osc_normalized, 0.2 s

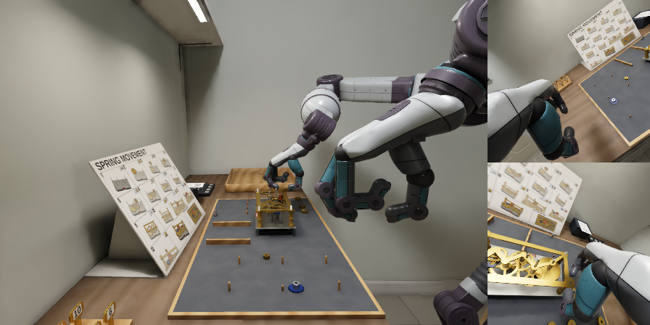R 686 -154 91, 0 0 -100, 91 -41 0, 16, tips 24 32 133, 26 84 135, 9 54 93. L 637 474 210, 0 0 -100, -100 9 0, 19, tips 24 -31 133, 25 -86 135, 8 -54 93. Base. Camera 794 851 357, 3 -99 -16, -100 -2 -3

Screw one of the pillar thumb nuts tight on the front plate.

[-0.009, -0.006, -0.014, 0.000, 0.000, 0.000, 0.85, 0.000, 0.022, 0.000, 0.006, -0.022, 0.000, 0.000, 0.000, 0.000, 0.000, 0.000, 0.000, 0.000, 0.000, 0.000, 0.69, 0.000, 0.000, 0.000, 0.000, 0.000, 0.000, 0.000, 0.000, 0.000, 0.000, 0.000, 0.000]
